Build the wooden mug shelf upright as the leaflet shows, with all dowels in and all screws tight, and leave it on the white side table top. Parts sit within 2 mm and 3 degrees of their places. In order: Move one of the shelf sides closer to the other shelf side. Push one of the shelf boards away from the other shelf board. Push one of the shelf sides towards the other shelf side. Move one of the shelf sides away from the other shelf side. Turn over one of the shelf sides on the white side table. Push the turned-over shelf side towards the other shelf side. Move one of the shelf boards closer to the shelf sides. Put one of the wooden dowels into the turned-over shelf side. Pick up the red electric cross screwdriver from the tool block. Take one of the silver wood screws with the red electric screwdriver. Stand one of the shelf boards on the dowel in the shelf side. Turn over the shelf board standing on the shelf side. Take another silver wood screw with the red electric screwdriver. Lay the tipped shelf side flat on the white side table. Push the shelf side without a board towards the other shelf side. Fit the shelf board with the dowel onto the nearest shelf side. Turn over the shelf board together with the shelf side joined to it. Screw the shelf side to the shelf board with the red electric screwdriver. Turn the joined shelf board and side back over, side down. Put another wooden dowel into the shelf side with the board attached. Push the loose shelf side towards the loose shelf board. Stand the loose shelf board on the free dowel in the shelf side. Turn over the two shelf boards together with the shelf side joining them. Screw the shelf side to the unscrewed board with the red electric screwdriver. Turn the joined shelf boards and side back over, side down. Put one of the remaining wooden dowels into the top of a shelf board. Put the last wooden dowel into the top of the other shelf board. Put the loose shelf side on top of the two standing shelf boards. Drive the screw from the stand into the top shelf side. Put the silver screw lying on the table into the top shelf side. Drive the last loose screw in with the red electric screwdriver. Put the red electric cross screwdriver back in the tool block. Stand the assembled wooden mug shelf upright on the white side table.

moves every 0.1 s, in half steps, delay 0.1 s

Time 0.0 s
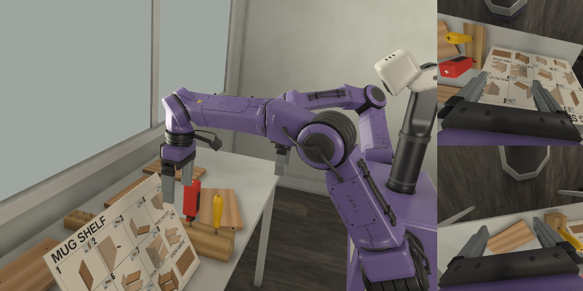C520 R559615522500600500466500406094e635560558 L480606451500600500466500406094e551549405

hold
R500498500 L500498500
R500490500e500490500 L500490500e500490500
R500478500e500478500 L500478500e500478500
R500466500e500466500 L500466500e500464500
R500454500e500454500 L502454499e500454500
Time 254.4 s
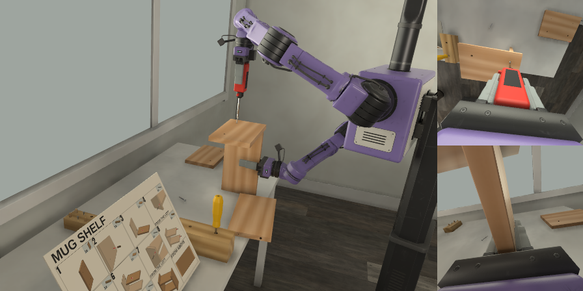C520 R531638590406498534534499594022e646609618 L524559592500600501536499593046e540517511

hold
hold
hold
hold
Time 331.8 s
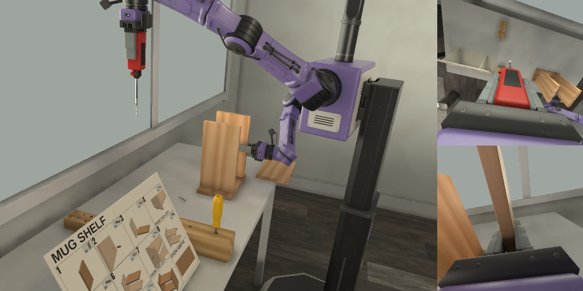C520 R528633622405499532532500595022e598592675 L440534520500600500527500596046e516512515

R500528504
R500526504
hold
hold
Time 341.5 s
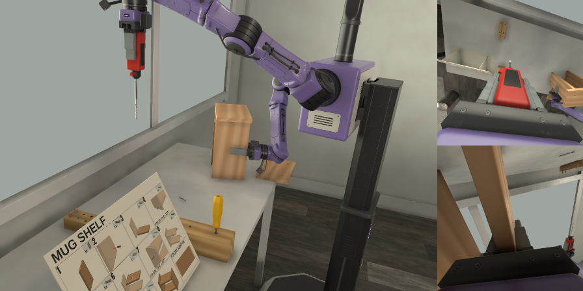C520 R522638623400499499501500400022e581570671 L439534520500600500527500596046e516512514

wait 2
R500500500
L504498502
L515498517
L526500536
L544500560
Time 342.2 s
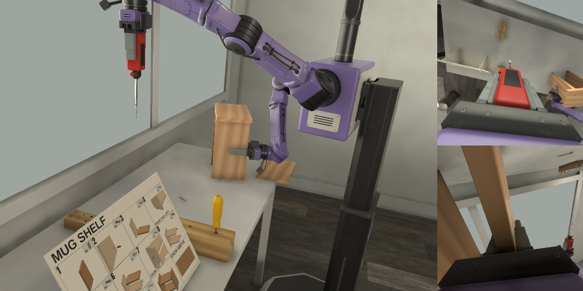C520 R522638623400499499501500400022e581570671 L440534521500600500527500596046e517512513

L557500578
L570500596
L579502607
L583504614
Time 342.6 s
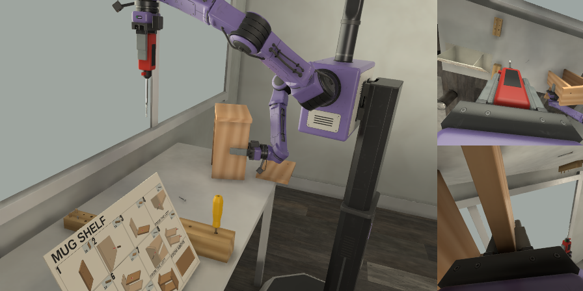C520 R522638623400499499501500400022e581569671 L447535532500600499527501596046e521509504

L585504617
L585502617
L585504617
L585504617
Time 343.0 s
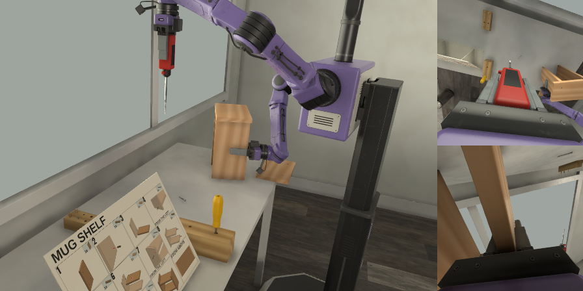C520 R522638623400499499501500400022e581570671 L460536550500600499527501596046e523509501

L585506617
L585504617
L585506617
L585504617
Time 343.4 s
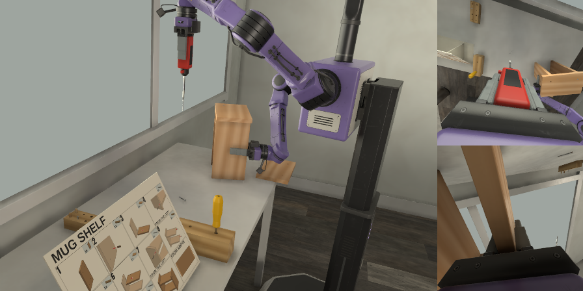C520 R522638623400499499501500400022e581570671 L474537568500600499527501596046e522508505

L585506617
L585506617
L585506617
L586506619
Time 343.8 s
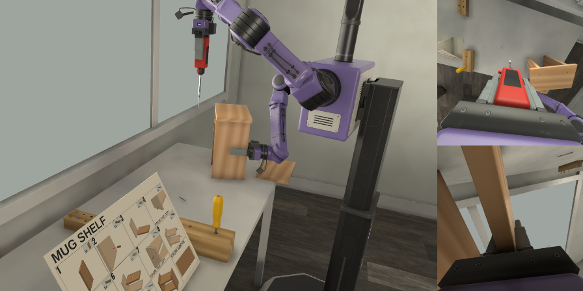C520 R522638623400499499501500400022e581570671 L487538586500600499527501596046e521506513

L584506620
L583508618
L581508615
L575514604
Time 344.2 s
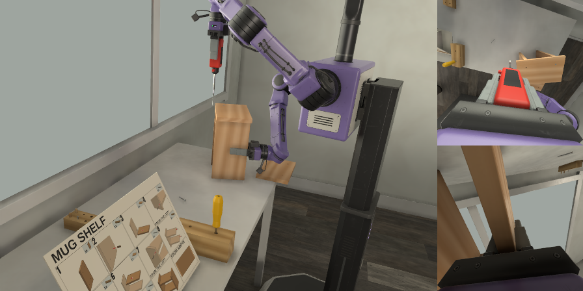C520 R522638623400499499501500400022e581570671 L500539605500600499527501596046e520505526

L566520593
L549532568
L530542543
L515536521
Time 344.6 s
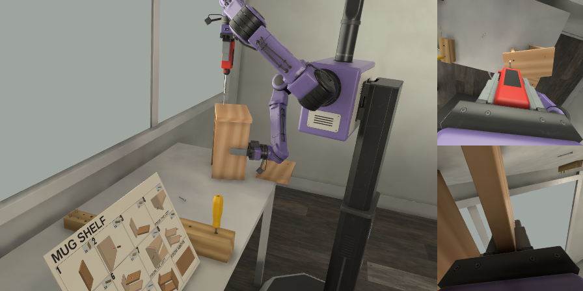C520 R522638623400499499501500400022e581570671 L511542620500600499527501596046e521505539

hold
hold
hold
hold
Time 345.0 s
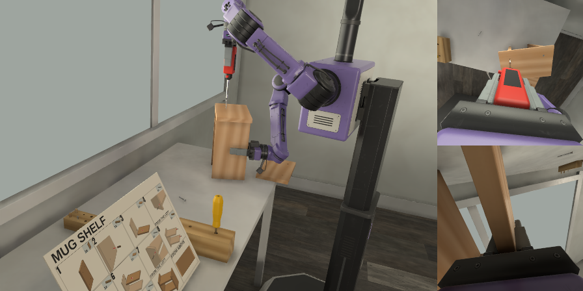C520 R522638623400499499501500400022e581570671 L513547623500600500527500596046e520507541

hold
hold
hold
L498498501
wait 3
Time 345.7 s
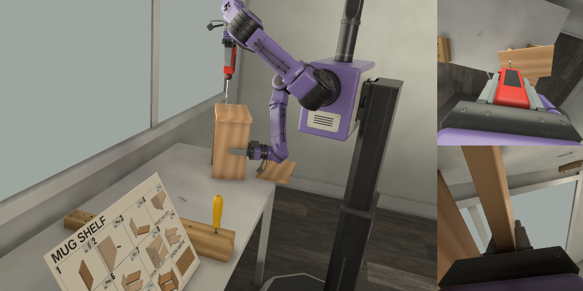C520 R522638623400499499501500400022e581569671 L513547623500600500527500596046e520507541

hold
R500500500499498498500 L502506499501500502500e492510498
L504514500e488512495
R500500500500496500500 L503520498
L502520499
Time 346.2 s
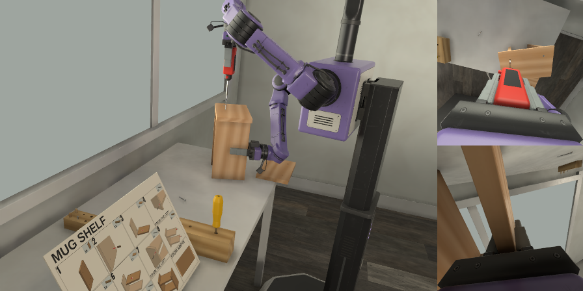C520 R522638623400499498502500400022e581569671 L513548623500600500527500596046e519508541

L500516500
L500510500
L501506502
R498500501499498498500
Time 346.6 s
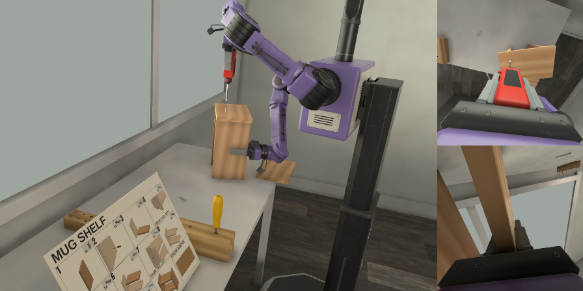C520 R522638623400499497503500400022e581569671 L513551623500600500527500596046e517510540

hold
L500498500
hold
hold
hold
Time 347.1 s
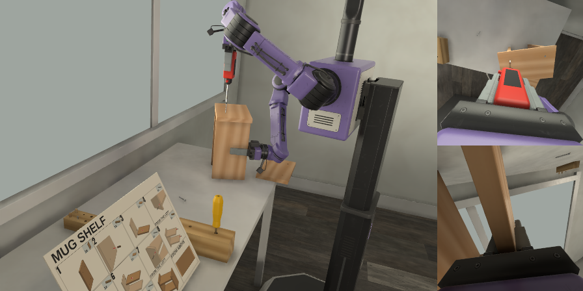C520 R522639623400499497503500400022e581569671 L513552623500600500527500596046e517510540

hold
L503498501
L503500501
L503502501
L503504501
L500504500
L500504500
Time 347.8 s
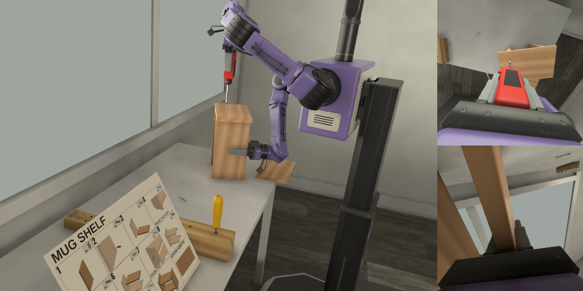C520 R522639623400499497503500400022e581569671 L514552623500600500527500596046e517510540

hold
hold
hold
hold
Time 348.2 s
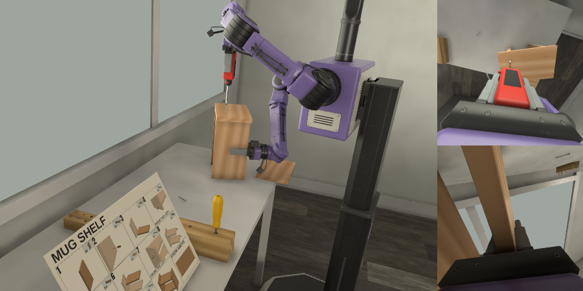C520 R522639623400499497503500400022e581569671 L514553623500600500527500596046e517510540

L501500502
L501502502
L501506502
L500508500
L500510500
L500510500
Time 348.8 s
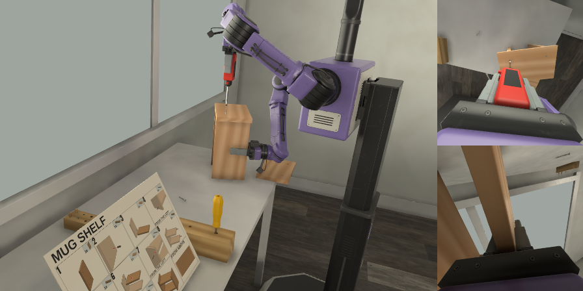C520 R522639623400499496504500400022e581569671 L514554623500600500527500596046e517511540

L502512499
L502512499
L500512500
L501512502
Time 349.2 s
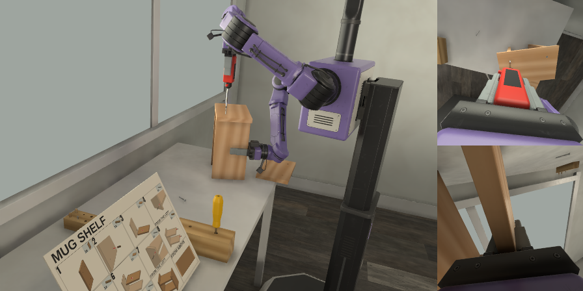C520 R522639623400499496504500400022e581569671 L514556623500600500527500596046e516512539

L501510502
hold
L500504500
hold
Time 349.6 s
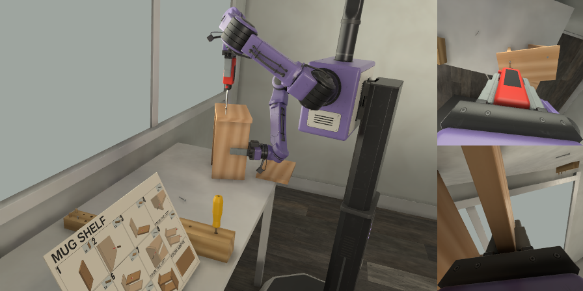C520 R522639623400499496504500400022e581569671 L514558623500600500527500596046e516513539

hold
L500506500
L500512500
R500498500500500500500 L500518500
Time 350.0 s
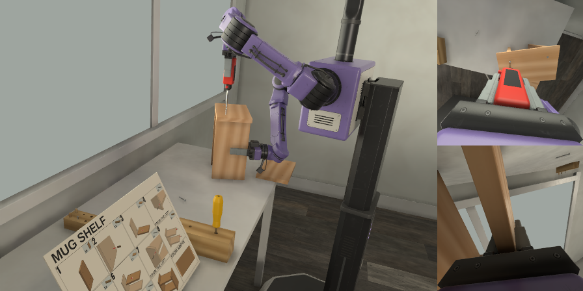C520 R522639623400499496504500400022e581569671 L514558623500600501527500596046e515513539

L498522501
L498524501
hold
L498526501
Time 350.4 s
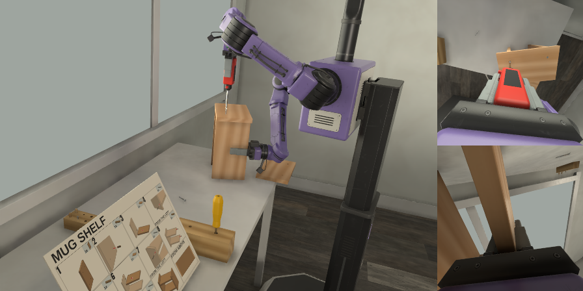C520 R522639623400499497503500400022e581569671 L514558623499600501527499596046e515513539

hold
hold
hold
hold
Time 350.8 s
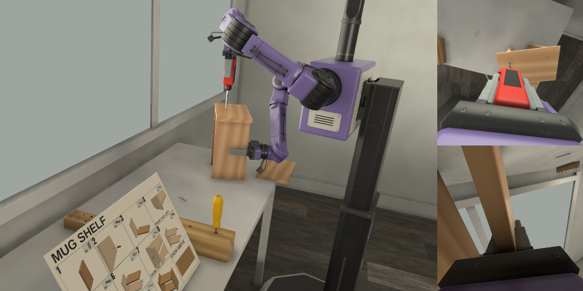C520 R522638623400499497503500400022e581569671 L514558623499600501527500596046e515513539

L498526501
hold
hold
hold
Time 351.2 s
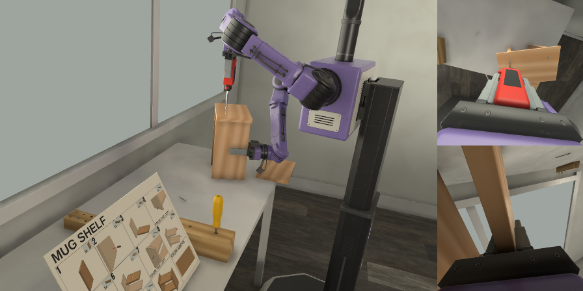C520 R522638623400499497503500400022e581569671 L514558623499600501527500596046e515513539

hold
hold
hold
hold
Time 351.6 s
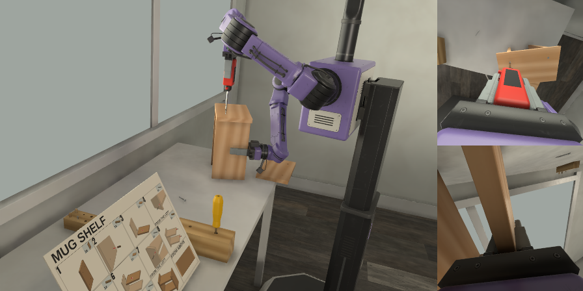C520 R522638623400499497503500400022e581569671 L514559623499600501526500596046e515513539

hold
hold
L498520501
L498522501
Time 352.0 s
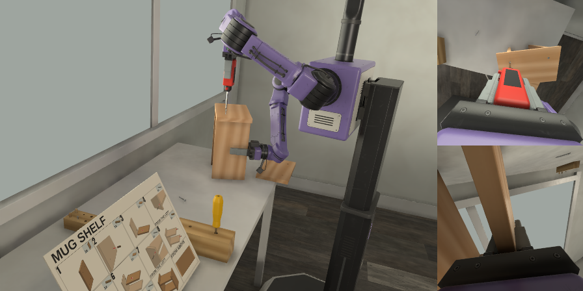C520 R522638623400499497503500400022e581569671 L514559623499600501526500596046e515513539

L498522501
L498524501
L498524501
L498524501
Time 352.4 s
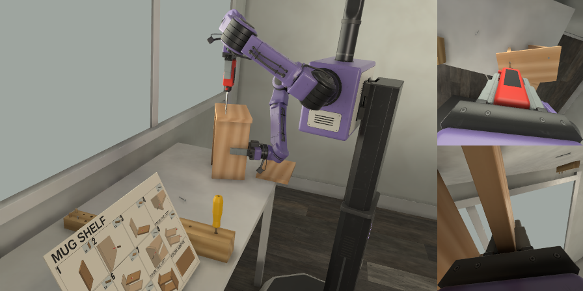C520 R522638623400499497503500400022e581569671 L514559623499600501526500596046e515514539

L498524501
L498526501
hold
hold
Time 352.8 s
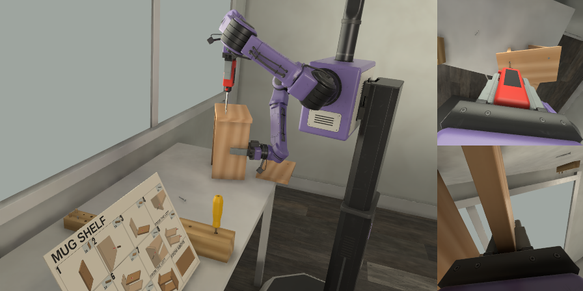C520 R522638623400499497503500400022e581569671 L514560623499600501526500597046e515514539

hold
L498526501
hold
hold
